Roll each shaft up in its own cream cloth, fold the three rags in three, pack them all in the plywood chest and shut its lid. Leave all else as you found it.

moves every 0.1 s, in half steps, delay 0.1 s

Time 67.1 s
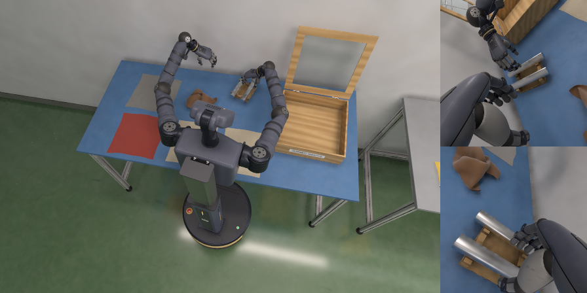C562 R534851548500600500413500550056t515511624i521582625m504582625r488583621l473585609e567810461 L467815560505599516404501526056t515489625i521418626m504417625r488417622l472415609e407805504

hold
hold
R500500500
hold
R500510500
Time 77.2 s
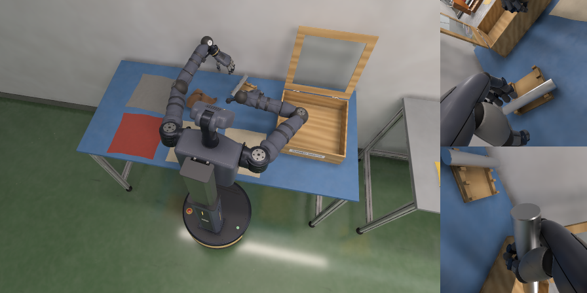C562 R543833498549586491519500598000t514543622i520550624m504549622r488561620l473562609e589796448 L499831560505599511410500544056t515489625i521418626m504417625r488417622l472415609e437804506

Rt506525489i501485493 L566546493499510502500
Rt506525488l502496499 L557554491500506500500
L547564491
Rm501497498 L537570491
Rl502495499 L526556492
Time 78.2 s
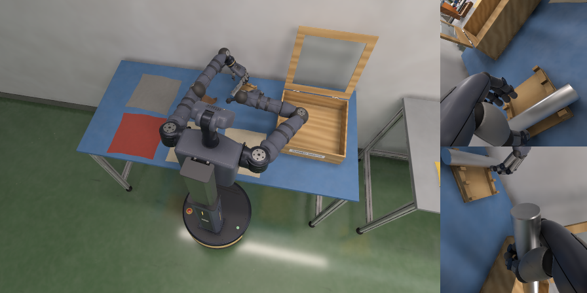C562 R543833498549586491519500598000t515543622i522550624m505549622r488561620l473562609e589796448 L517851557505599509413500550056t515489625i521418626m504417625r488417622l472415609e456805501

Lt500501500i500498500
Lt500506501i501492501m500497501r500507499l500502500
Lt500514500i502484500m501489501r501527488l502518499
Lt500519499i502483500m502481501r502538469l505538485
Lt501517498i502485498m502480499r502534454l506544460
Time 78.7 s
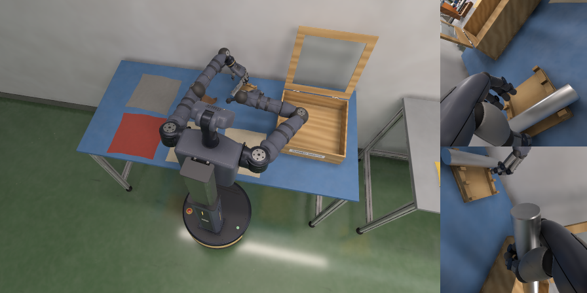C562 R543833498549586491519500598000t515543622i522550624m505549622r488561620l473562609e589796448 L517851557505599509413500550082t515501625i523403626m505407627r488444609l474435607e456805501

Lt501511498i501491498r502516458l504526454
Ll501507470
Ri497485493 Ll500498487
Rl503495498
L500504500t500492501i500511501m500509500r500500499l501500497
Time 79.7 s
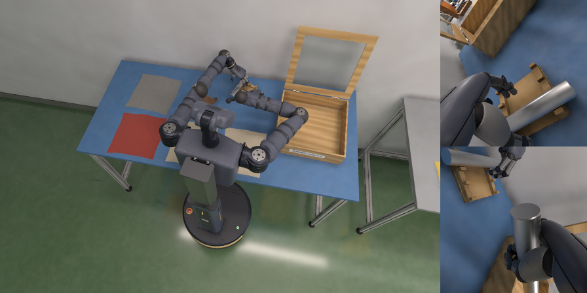C562 R543833498549586491519500598000t515543622i522550624m505549622r488561620l473562608e589796448 L517856557505600508413500550067t515495624i524414625m506412625r490460566l479461560e460803500

L498500499t500499500i500501500
Ri497485492 Lt500493500i500505500m500503500r500500499l500500499
Lt500498500i500501500m500502500r500500499l501500500
Lt500494500i500504500m500504500l501500499
Lt500502500i500498500m501500500r500500501l501500500
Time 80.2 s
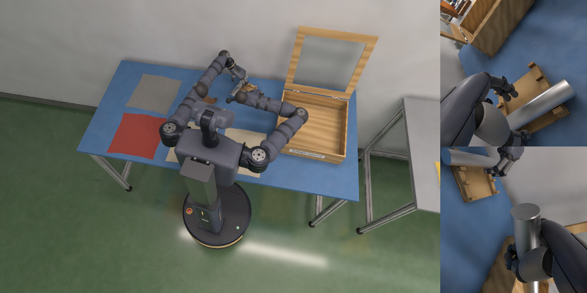C562 R543833498549586491519500598000t515543622i522549624m505549622r488561620l473562608e589796448 L517856557505600508413500550056t515488624i524418625m506416625r490460566l479461559e460803500

R498502499 L498504499m501500500
R498514499e501516498 L498516499i500498500m500499500l500500501e507512498
R498528499e501532498 L500530500e507526498
R500534500e500536500 L501534498e503536500
R500524500e502528501 L500524500e500528500
Re500510500 L500510500e500512500
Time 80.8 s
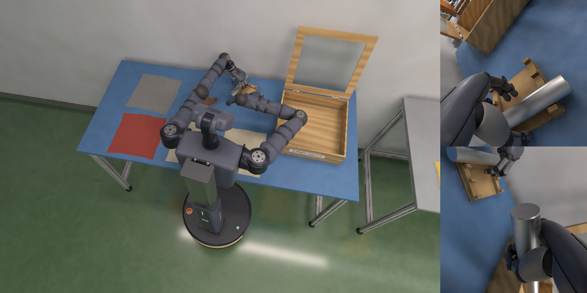C562 R543840498549587491519500598000t515543622i522549624m505549622r488561620l473562608e589803448 L517863557505600508413500550060t515491624i524416625m506416625r490460567l479461560e460810500

hold
R498496499 L498498499
hold
hold
L500502503503502500500t500495500i500505500m500505500
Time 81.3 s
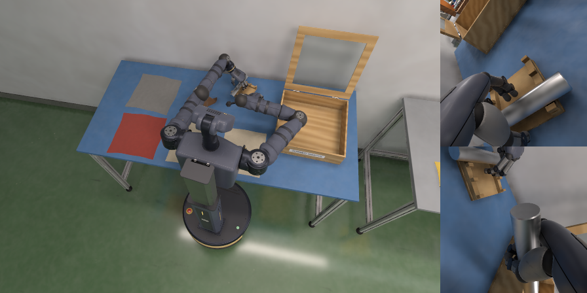C562 R543840498549586491519500598000t515543622i522549624m505549622r488561620l473562608e589803448 L517863557505600508413500550060t515491624i524416625m506416625r490460567l479461560e461810500

L499502504505502496500e488522506
Lt500495500i500505500m500505500e482524506
Ri497484492 Lt500496500i500505500m500505500
L500500500t500496500i500505500m500505500
Lt500496500i500505500m500505500
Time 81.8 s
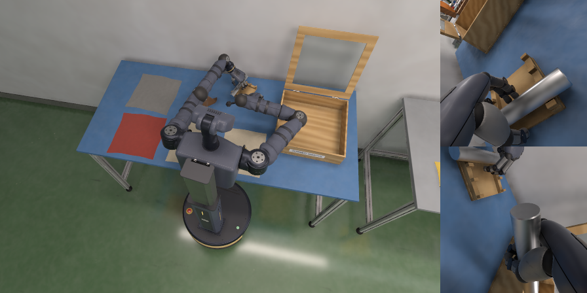C562 R543840498549586491519500598000t515543622i522549624m505549622r488561620l473562608e589803448 L517864558506599511414500550047t515485624i524423625m506423625r490460567l479461560e459812500

Lt500496500i500505500m500505500
Lt500496500i500505500m500505500
Lt500496500i500505500m500505500
Lt500496500i500505500m500500499
Rl503495499 Lt500495500i500505500m500499500
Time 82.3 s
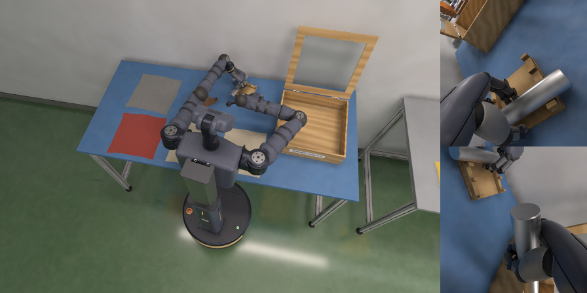C562 R543840498549586491519500598000t515543622i522549624m505549622r488561620l473562608e589803448 L517864558506599511414500550035t515479625i524430625m506429626r490460567l479461560e459812500

Lt500495500i500499500
Lt500495500i500499500
Lt500495500
Lt500495500
Lt500499500i500502500m500501500
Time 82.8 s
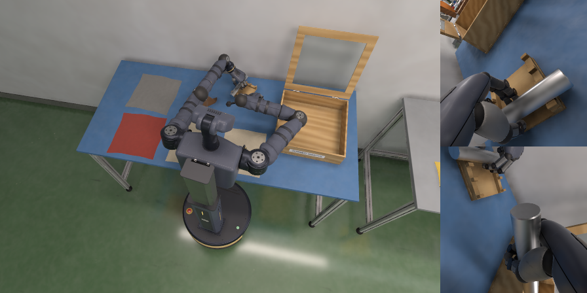C562 R543840498549586491519500598000t515543622i522549624m505549622r488561620l474561608e589803448 L517864558506599511414500550029t515472625i524429626m506427626r490460567l479461560e459812500

Lt500493498i499506499m500505499r500500498l500500499
Lt501486495i499510497m500508497r500500497l500500497
Lt502480494i499512497m500510497
Lt502481494r500500497l501500497
Lr500500497l501499497
Lr500500497
Ri497483492 Lr500500497l500500498
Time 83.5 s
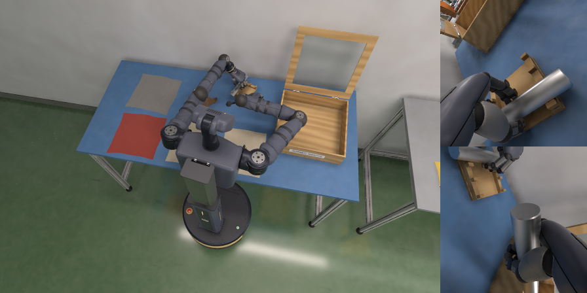C562 R543840498549586491519500598000t515543622i522549624m505549622r488561620l474561608e589803448 L517864558506599511414500550025t515470624i524431625m507429625r490460562l479460555e459812500

R498492499 L498492499r500500497l500500498
R498478499t506525488e500480500 L498478499e497484500
R498460499i498483491e500464500 L498460499m499509497r500499497l500499498e499464502
R497448498l502495498e500454500 L500444497e497456500
R498444496e500452500 L500438497e494456501
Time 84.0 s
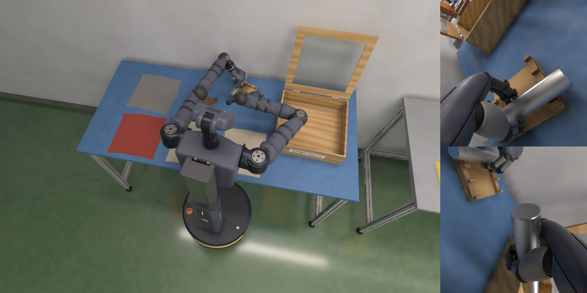C562 R543835498549586491519500598000t515543623i521550625m505548621r488561620l474561608e589796448 L517859559506599510414500550025t515470624i524431625m507429625r490460558l479459552e458807500

R498454499e500458500 L500452497r499499499l500499499e496462502
R498460499e501462498 L498458499e499460502
R498462499e501462498 L500462500e501458498
R500470497e501468498 L500470500r500498499e502462497
Re501484498 Le502480497
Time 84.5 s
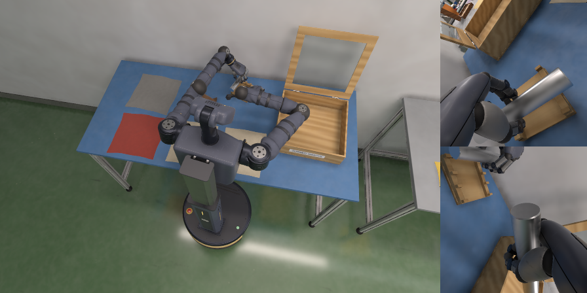C562 R543823498549587491519500598000t516543623i522549624m505548621r488560620l473561608e589786448 L517847559506599510414500550025t515470624i524431625m506429625r490459556l478458551e458796500

L500494497
R498498499i497483491
hold
hold
B498500500
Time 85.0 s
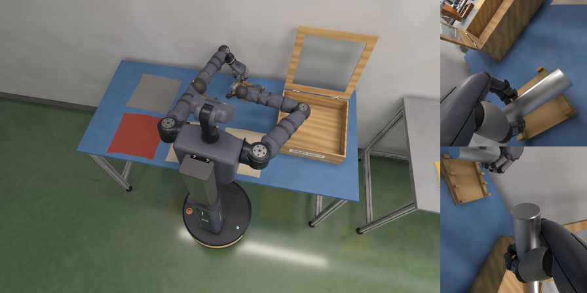C562 R543823498549586491519500598000t516543623i522549624m505548621r488560620l473561608e589785448 L517847559506599510414500550025t515470624i524431625m506429625r490457556l478458551e458796500

B492500500
B482500500
B471500500
B461500500
B453500500
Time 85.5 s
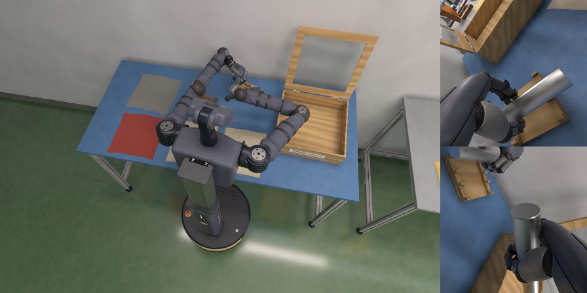C562 R540823490549587490519500598000t516543623i522549624m505548621r488560620l473561608e585785437 L514848550506599510414500550025t515470624i524431625m506429625r490457556l478458551e454795489

B446500500
B440500500
Rl503496499 B436500501
B434500501
B433500501
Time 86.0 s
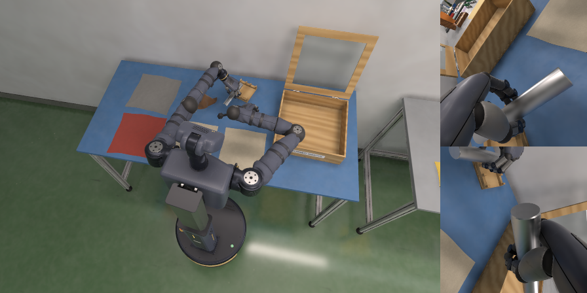C562 R529823459549586491519500598000t516543623i522549624m505548621r488561620l473561608e574785406 L504847520506599510414500550025t515470624i524431625m506429625r490457556l478458551e443795458

B435500500
B439500500
B445500500
B451500500
B459500500
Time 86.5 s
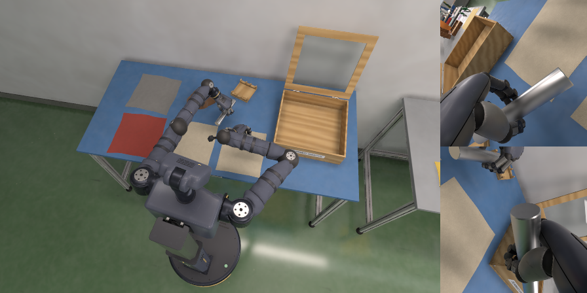C562 R518822427549586491519500598000t516543623i522549624m505548621r488561620l474561608e564785376 L493846488506599511413500550025t515470624i524431625m506429625r490457556l478458551e433796427

Ri497482491 B469500500
B480500500
B490500500
hold
Rm500498499
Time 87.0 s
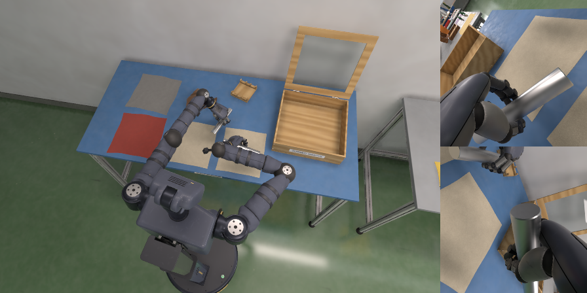C562 R514822415550586491519499598000t516543623i522550625m505548621r488561620l474561608e561785367 L488846476506599511413500550025t515470624i524431625m506430625r490457556l478458551e430796418

hold
hold
hold
hold
Ri498482490r500496499
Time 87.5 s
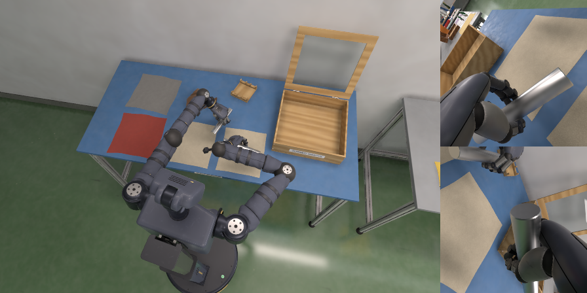C562 R514823416549586491519500598000t516543623i522550625m505548622r488561620l474561608e561785367 L489847476506599511413500550025t515470624i524431625m506430625r490457556l478458551e430795418

hold
Ri498482490
Ri499483491r501495499
R498500499l502496499 L494494498500494500500
R500508503i499482491e502498501 L486494495500486500500
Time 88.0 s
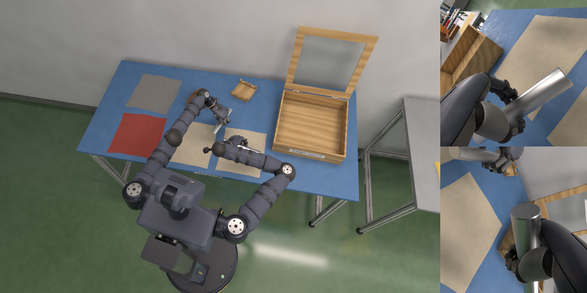C562 R514823416549586491519500598000t515543623i521550624m505548622r488560620l473561608e561786367 L489847476506599511413500550025t515470624i524431625m506429625r490457556l478458551e427798419

R499512504r500494498l502495499e503496500 L478494493500480500500
R498514506500498500500e503494500 L475492490500476500500
R499516507502498501500 L474490488500472500500
R502518507 L474490488501470498500
R502520507l502495498 L474490488501470498500
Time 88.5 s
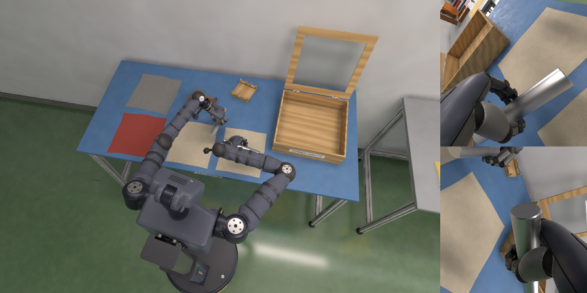C562 R514828418549587492518500598000t515543623i520550624m505548622r488560620l473561608e561786366 L483846474503599512404499529025t515470624i524431625m506430625r490457556l478458551e409813419

R501520508499498502500 L473490489498470499500
R499520507 L473488489498470499500
R501518506502498501500t506526488 L473488489500470500500
R501518506 L471490488500470500500
R502520507e500468503 L473490489500470500500
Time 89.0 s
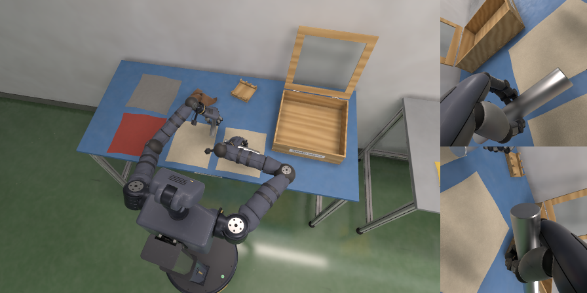C562 R515834421548587492516500599000t515542623i520550624m505548622r488559620l472560608e561790366 L475844472500599512400500501025t515470624i524432625m506430625r490457556l478458551e396820417

R501520508502500501500l503496499 L473490489500470500500
R499516507500500503500 L473490489500470500500
R499520507499498502500 L473490489500468500500
R504518508502498501500 L474490488500468500500
R502520507 L473492486500470500500
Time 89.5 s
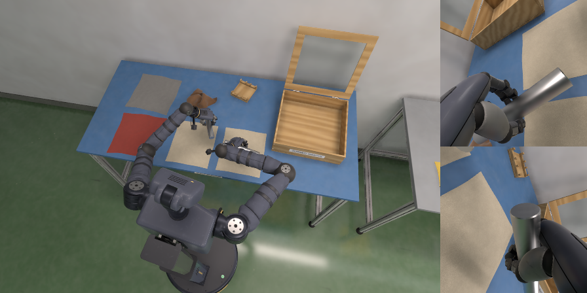C562 R516840423547588493516500599000t515542623i520550624m505548622r488559620l473560608e561788366 L468842469497599512404500471025t515470624i524432625m506430625r490457556l478458551e387824414

R501520506 L472492484500470500500
R499518507500498500500 L472492481500470500500
R499518507 L473494479500470500500
R501520506502498501500 L473496476500470500500
R501520506 L473496476500470500500
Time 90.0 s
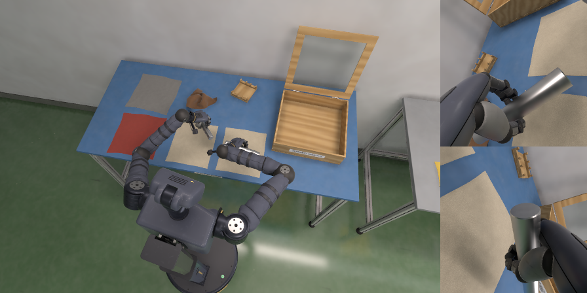C562 R516847426546588493514500599000t515542623i520550624m505548622r488559620l473560608e561791366 L460841464494599510416500445025t515470624i524432625m506430625r490457556l478458551e380828411

R501520506 L474496475499470502500
R499520507500498503500 L474496475499470502500
R499520504 L474498475500470500500
R501520506 L474498475500470500500
R499520504 L474496475502470501500
